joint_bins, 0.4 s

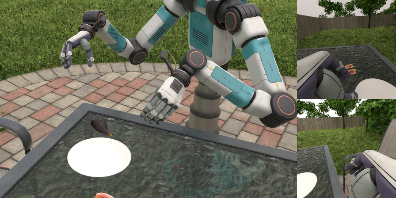R joints 37 14 -16 109 44 -73 37, 589 -13 203, 5 70 -72, 98 10 17, 66, tips 15 7 122, 21 88 123, 4 87 123, -12 88 119, -28 90 104. L joints 3 50 2 139 7 -84 98, 491 345 178, 61 -17 -78, -50 -85 -20, 32, tips 15 -21 122, 21 -68 123, 4 -67 123, -12 -68 120, -28 -71 108. Torso joints 310. Camera 924 1172 732, -41 -78 -48, -90 44 7

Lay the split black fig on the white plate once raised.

127 127 95 127 108 145 129 176 128 128 128 128 128 128 128 128 128 128 128 128 128 127 128 157 119 59 120 65 115 104 51 128 123 128 128 129 128 128 130 128 128 130 128 129 129 128 128
